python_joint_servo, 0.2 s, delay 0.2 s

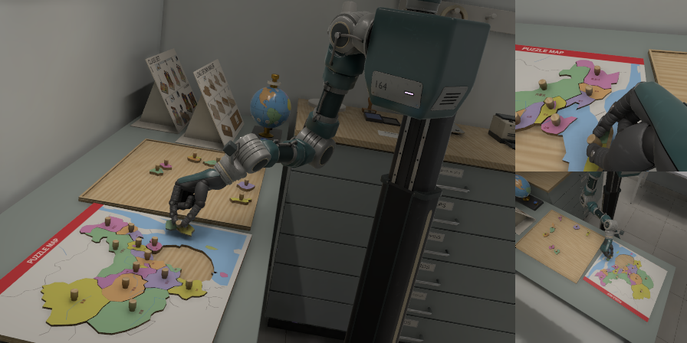R joints -8 15 -12 112 -19 -63 91, 498 -193 54, 47 28 -84, 53 -85 1, 1, tips 15 35 124, 16 57 125, 6 45 64, -10 43 57, -22 41 52. Torso joints 777. Base. Camera 1080 677 564, -63 -70 -33, -76 63 14
arm.servo_j([-0.139, 0.266, -0.207, 1.958, -0.330, -1.103, 1.585])
arm.gripper.move(0.001)
arm.move_thumb(0.015, 0.035, 0.124)
arm.move_index(0.016, 0.057, 0.125)
arm.move_middle(0.006, 0.045, 0.064)
arm.move_ring(-0.010, 0.043, 0.057)
arm.move_little(-0.022, 0.041, 0.052)
torso.move(0.777)
base.move(0.000, 0.000, 0.000)

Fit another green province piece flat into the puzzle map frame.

arm.servo_j([-0.272, 0.237, -0.120, 1.921, -0.381, -0.710, 1.766])
arm.gripper.move(0.000)
arm.move_thumb(0.016, 0.041, 0.122)
arm.move_index(0.017, 0.051, 0.123)
arm.move_little(-0.021, 0.041, 0.052)
